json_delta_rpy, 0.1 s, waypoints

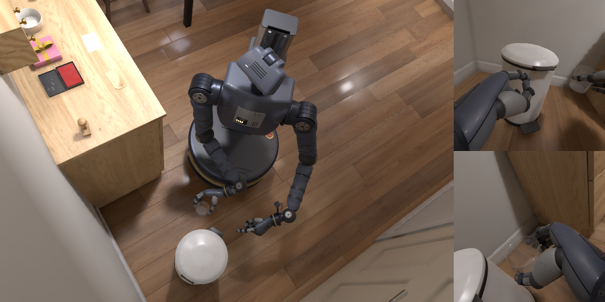R 464 -89 350, 83 -25 -49, -29 -96 0, 56, tips 16 9 124, 21 80 125, 4 81 125, -12 79 122, -27 76 109. L 475 140 338, -13 -77 -63, -92 33 -21, 0, tips 33 -79 94, 29 -110 121, 5 -40 64, -10 -38 59, -22 -38 54. Camera 867 -145 2071, -40 6 -92, -21 97 15

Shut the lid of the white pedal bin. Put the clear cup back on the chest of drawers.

{"right": {"position": {"x": 0.1, "y": 0.1, "z": 20.9}, "rotation": {"roll": -0.1, "pitch": 0.0, "yaw": 0.2}, "grip": 0.44, "thumb": {"thumb_x": 0.2, "thumb_y": 18.9, "thumb_z": -2.0}, "index": {"index_x": -0.1, "index_y": -9.8, "index_z": -1.1}, "middle": {"middle_x": 0.2, "middle_y": -5.9, "middle_z": -1.0}, "ring": {"ring_x": -0.1, "ring_y": -2.6, "ring_z": -0.9}, "little": {"little_x": 0.1, "little_y": -0.1, "little_z": 0.0}}, "left": {"position": {"x": 0.1, "y": -0.2, "z": 20.9}, "rotation": {"roll": 0.0, "pitch": 0.0, "yaw": 0.3}, "thumb": {"thumb_x": 0.0, "thumb_y": 0.1, "thumb_z": 0.1}, "index": {"index_x": -0.6, "index_y": -0.2, "index_z": 0.0}, "middle": {"middle_x": 0.0, "middle_y": 0.0, "middle_z": -0.1}, "ring": {"ring_x": 0.0, "ring_y": -0.1, "ring_z": -0.1}, "little": {"little_x": 0.2, "little_y": 0.1, "little_z": 0.0}}}
